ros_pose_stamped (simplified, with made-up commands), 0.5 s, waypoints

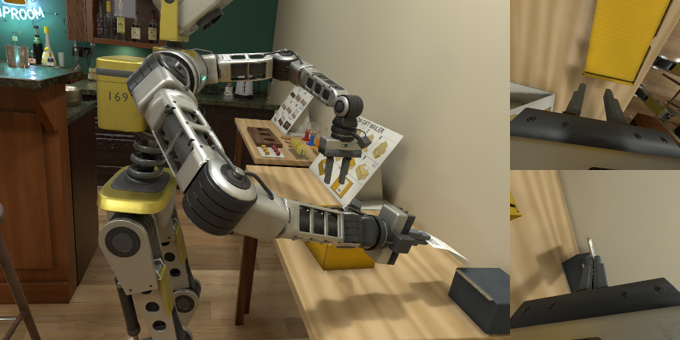R 619 -261 137, 93 32 -18, 18 3 98, 0. L 498 30 152, 0 0 -100, -98 -20 0, 34. Base. Camera 200 -931 480, 7 95 -32, 99 -4 11
right_pose: {position: {x: 0.6187, y: -0.2608, z: 0.1367}, orientation: {x: 0.457, y: 0.618, z: 0.526, w: 0.364}}
right_gripper: {position: 0.0001}
left_pose: {position: {x: 0.4980, y: 0.0305, z: 0.1518}, orientation: {x: -0.774, y: 0.634, z: 0.000, w: 0.000}}
left_gripper: {position: 0.0340}
base: {forward: 0.0000, left: 0.0000, turn_left: 0.000}

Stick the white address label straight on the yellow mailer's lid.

right_pose: {position: {x: 0.4706, y: -0.1192, z: 0.1323}, orientation: {x: 0.453, y: 0.620, z: 0.527, w: 0.365}}
right_gripper: {position: 0.0000}
left_pose: {position: {x: 0.4979, y: 0.0305, z: 0.1520}, orientation: {x: -0.774, y: 0.634, z: -0.001, w: 0.000}}
base: {forward: 0.0001, left: -0.0001, turn_left: 0.000}
